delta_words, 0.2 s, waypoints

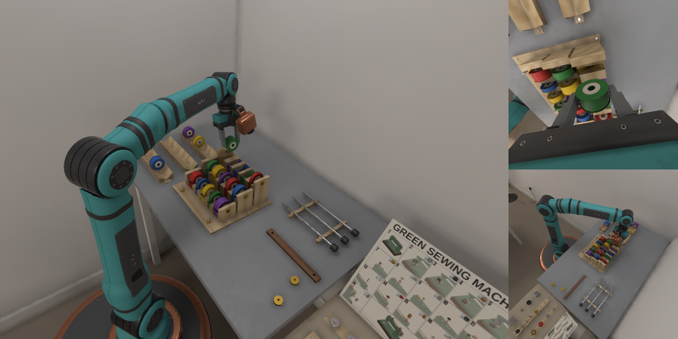R -54 633 1002, 12 98 -16, 79 0 61, 55. Camera 811, 4 61 79, 100 -6 0

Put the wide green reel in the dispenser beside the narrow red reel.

R right 60 down 10 near 80 tipaway 0 close 10
